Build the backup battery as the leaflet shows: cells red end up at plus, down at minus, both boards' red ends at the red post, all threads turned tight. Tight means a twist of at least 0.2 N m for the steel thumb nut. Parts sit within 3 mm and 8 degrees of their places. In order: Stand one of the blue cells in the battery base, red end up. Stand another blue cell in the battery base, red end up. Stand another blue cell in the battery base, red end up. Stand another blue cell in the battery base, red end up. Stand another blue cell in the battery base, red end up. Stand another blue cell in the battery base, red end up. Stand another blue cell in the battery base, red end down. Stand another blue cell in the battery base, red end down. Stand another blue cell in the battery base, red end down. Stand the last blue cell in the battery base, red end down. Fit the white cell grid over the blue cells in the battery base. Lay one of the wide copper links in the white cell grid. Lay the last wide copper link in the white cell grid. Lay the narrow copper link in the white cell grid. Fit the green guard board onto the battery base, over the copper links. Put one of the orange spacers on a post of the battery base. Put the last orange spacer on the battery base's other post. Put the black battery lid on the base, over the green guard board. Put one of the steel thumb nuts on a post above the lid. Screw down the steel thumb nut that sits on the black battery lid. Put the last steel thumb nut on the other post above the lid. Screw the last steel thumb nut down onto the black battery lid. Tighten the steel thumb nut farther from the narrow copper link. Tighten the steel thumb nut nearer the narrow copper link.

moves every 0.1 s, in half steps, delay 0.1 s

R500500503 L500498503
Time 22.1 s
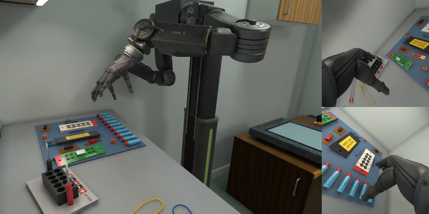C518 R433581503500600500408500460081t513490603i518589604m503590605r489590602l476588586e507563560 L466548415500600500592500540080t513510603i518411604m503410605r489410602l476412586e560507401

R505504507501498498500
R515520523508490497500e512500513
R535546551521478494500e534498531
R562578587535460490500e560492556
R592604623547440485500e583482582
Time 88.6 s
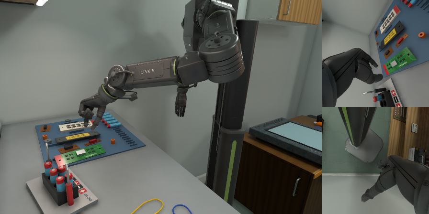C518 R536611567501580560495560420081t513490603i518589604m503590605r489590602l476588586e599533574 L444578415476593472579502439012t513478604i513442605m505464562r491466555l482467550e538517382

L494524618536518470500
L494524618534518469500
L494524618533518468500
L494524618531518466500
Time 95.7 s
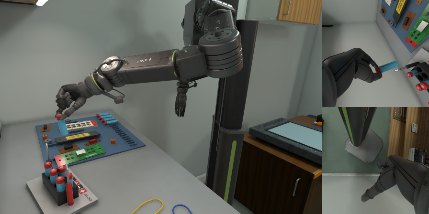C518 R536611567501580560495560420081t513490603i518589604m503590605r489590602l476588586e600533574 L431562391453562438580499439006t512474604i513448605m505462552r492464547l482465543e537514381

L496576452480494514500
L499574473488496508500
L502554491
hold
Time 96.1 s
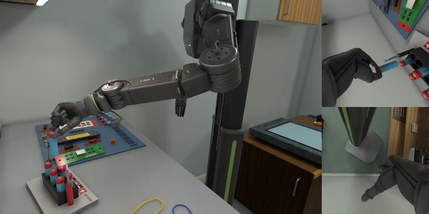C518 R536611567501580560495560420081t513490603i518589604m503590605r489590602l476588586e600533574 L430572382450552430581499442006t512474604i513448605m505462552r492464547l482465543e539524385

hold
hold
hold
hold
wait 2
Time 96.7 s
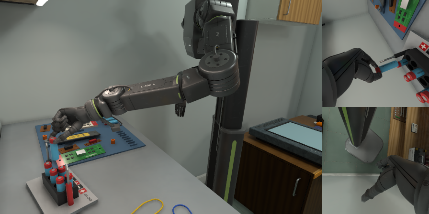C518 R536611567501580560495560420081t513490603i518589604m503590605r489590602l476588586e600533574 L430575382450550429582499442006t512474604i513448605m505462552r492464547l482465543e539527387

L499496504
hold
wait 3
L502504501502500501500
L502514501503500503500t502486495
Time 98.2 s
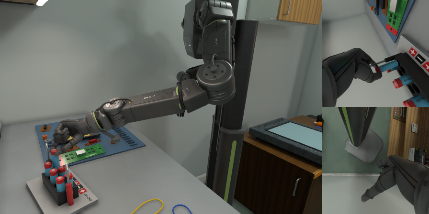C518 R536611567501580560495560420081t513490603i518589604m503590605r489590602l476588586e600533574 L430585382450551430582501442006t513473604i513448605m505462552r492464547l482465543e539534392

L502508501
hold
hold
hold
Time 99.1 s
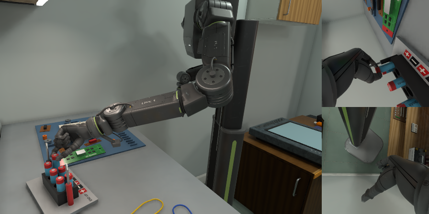C518 R536611567501580560495560420081t513490603i518589604m503590605r489590602l476588586e600533574 L430589382450551430582501442007t513474604i513447605m505462552r492464547l482465543e539537394

L500504503t500502500i500498500
L502482501t500502500i500498500
L502458501t500502500i500498500m500501503r500501503l500501502
L502434501m500501505l500501504e503450460
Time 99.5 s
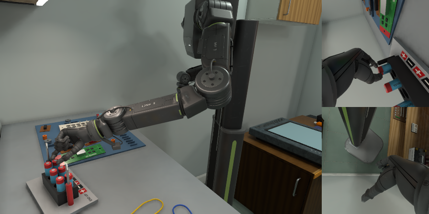C518 R536611567501580560495560420081t513490603i518589604m503590605r489590602l476588586e600533574 L430591382450551430582501442011t513476604i513444605m505462552r492464547l482465543e539538395

L500420503r500501506e502440454
L500422503t500501500m500500505r500501504e501442459
L500436503l501501503e502452467
L500458503m500499503r500500502e501468480
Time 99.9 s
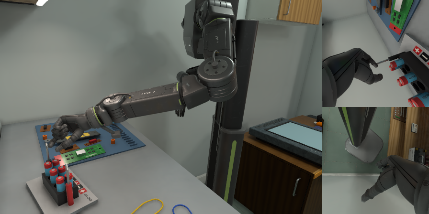C518 R536611567501580560495560420081t513490603i518589604m503590605r489590602l476588586e600533574 L430580382450551430582501442012t513478604i513443605m505463557r492466552l482466546e539530389

Lm500500502r500500502
Lm500500502l500500502
L500496500r500500502
Lm500500502
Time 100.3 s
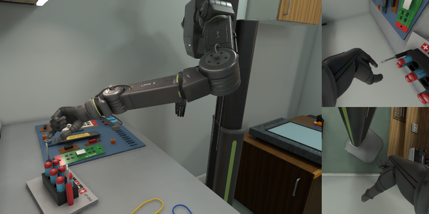C518 R536611567501580560495560420081t513490603i518589604m503590605r489590602l476588586e600533574 L430575383450551430582501442012t513478604i513443605m506463561r492466554l482467549e539526386

hold
Le497492495
L500498503e489476488
Le480458480
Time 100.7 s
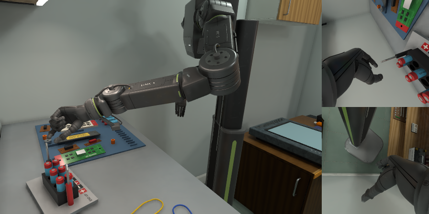C518 R536611567501580560495560420081t513490603i518589604m503590605r489590602l476588586e600533574 L430574382450551430582501442012t513478604i513443605m506463562r492466556l482467550e539526386

Le476450479
Le472450481
Le472452484
Le473454485
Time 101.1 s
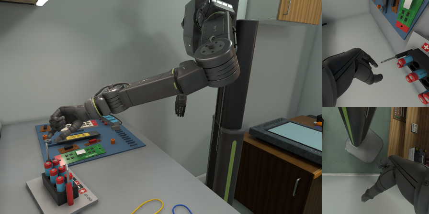C518 R536611567501580560495560420081t513490603i518589604m503590605r489590602l476588586e600533574 L430574383450551430582501442012t513478604i513443605m506463562r492466556l482467550e536519383

Le474456488
hold
L503498500500500500500e488478495
Le494488498
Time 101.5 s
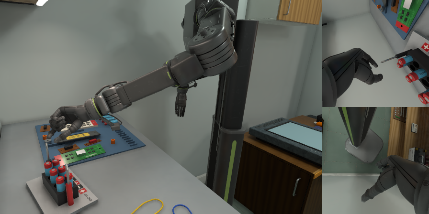C518 R536611567501580560495560420081t513490603i518589604m503590605r489590602l476588586e600533574 L430574382450551430582501442012t513478604i513443605m506463562r492466556l482467550e531512381

hold
hold
hold
hold
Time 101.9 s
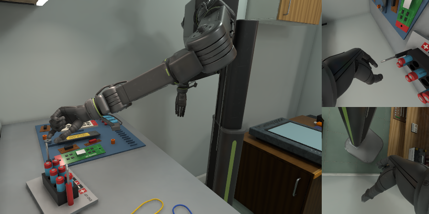C518 R536611567501580560495560420081t513490603i518589604m503590605r489590602l476588586e600533574 L430574382450551430582501442012t513478604i513443605m506463562r492466556l482467550e531511381

L503498527500502500500t500503500i500498500
L508498555500504500500
L515500590501508498500
L520500615501510498500
L523502630501512498500
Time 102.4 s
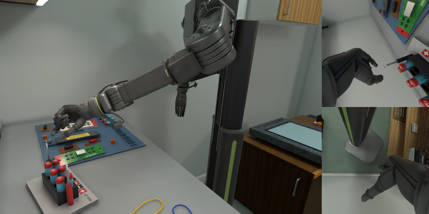C518 R536611567501580560495560420081t513490603i518589604m503590605r489590602l476588586e600533574 L431574389449551431580501441016t512481604i513441605m506463563r492466556l482467550e530511381

L523504636501512498500
L523508636501514498500
L523512636503514497500e472540526
L523516636503512497500e468544531
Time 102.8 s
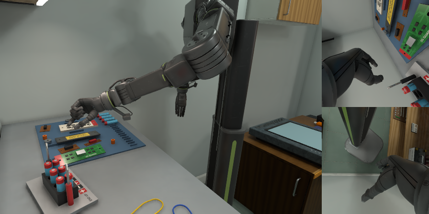C518 R536611567501580560495560420081t513490603i518589604m503590605r489590602l476588586e600533574 L434575410445552435576501435016t512481604i513441605m506463563r492466556l482467550e528516383

L523518636503512497500e466548537
L523522636501512498500e465556544
L523524636501512498500e466558549
L525528634501512498500
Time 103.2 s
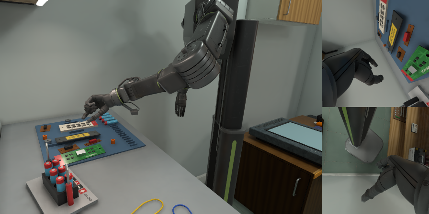C518 R536611567501580560495560420081t513490603i518589604m503590605r489590602l476588586e599533574 L437578431441554440572501430016t512481604i513441605m506463563r492466556l482467550e523524389

L523528633501512498500
L523530633501514498500
L523530633503514497500
L523532633503514497500e469556576
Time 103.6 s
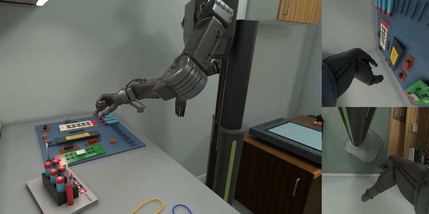C518 R536611567501580560495560420081t513490603i518589604m503590605r489590602l476588586e599533574 L440582450438554443568500426016t512481604i513441605m506463563r492466556l482467550e518534398

L523532633503512497500e469554582
L525530634501512498500e470550587
L523530633501512498500
L523534630501512498500
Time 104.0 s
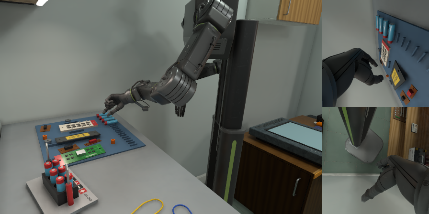C518 R536611567501580560495560420081t513490603i518589604m503590605r489590602l476588586e600533574 L444588474435556449562500421016t512481604i513441605m506463563r492466556l482467550e513543411

L522538619503512497500
L519544595503510497500
L514546567501508498500
L508536536
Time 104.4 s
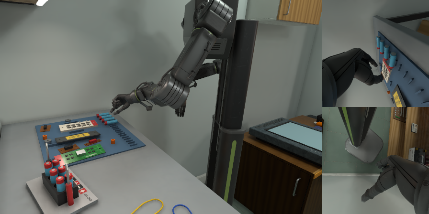C518 R535611567501580560495560420081t513490603i518589604m503590605r489590602l476588586e600533574 L447594494432557453557500418016t512481604i513441605m506463563r492466556l482467550e511550426

hold
hold
hold
hold
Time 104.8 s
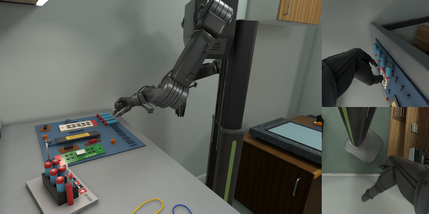C518 R536611567501580560495560420081t513490603i518589604m503590605r489590602l476588586e600533574 L448599499432557455555500417016t512481604i513441605m506463563r492466556l482467550e511552430

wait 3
L500500497
hold
hold
L501500498
hold
hold
L503516500
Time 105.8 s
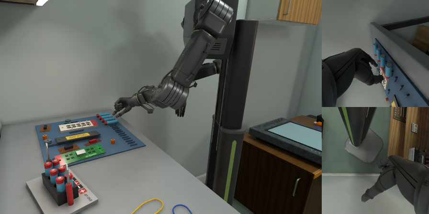C518 R536611567501580560495560420081t513490603i518589604m503590605r489590602l476588586e600533574 L448599499432557455555500417016t512481604i513441605m506463563r492466556l482467550e511552430

L504532498
L504544498501502498500e502504510
L503544500
L501532498
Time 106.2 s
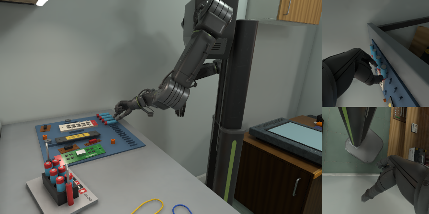C518 R536611567501580560495560420081t513490603i518589604m503590605r489590602l476588586e600533574 L448604498432557455555500416016t512481604i513441605m506463563r492466556l482467550e512553431

hold
L501506498
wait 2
Lt500498501i500503500
L500500500t500496501i500505500
